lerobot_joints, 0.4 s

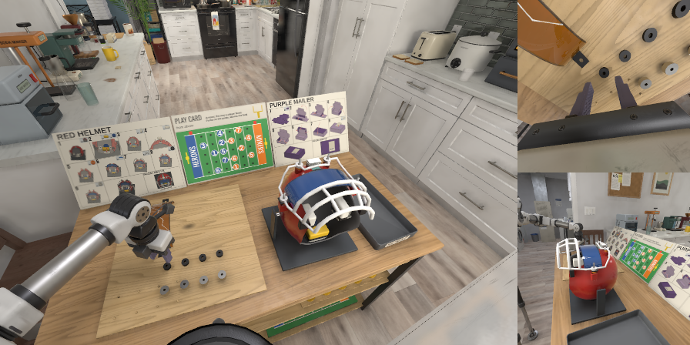R joints -73 84 100 119 100 84 -8, 644 97 78, -1 0 -100, -63 -78 0, 40. Torso joints 685. Base. Head -25 43. Camera 245 -35 702, 66 -31 -68, -43 -90 0
{"j1.pos": -73.5, "j2.pos": 84.4, "j3.pos": 100.0, "j4.pos": 119.3, "j5.pos": 99.7, "j6.pos": 84.5, "j7.pos": -8.1, "grip.pos": 36, "t1.pos": 685.3, "forward.pos": 0.0, "left.pos": 0.0, "turn_left.pos": 0.0, "pan.pos": -25.4, "tilt.pos": 43.0}

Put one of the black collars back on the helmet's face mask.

{"j1.pos": -73.2, "j2.pos": 83.2, "j3.pos": 102.5, "j4.pos": 118.6, "j5.pos": 102.5, "j6.pos": 82.9, "j7.pos": -8.2, "grip.pos": 36, "t1.pos": 685.4, "forward.pos": 0.0, "left.pos": -0.1, "turn_left.pos": 0.0, "pan.pos": -25.5, "tilt.pos": 43.0}
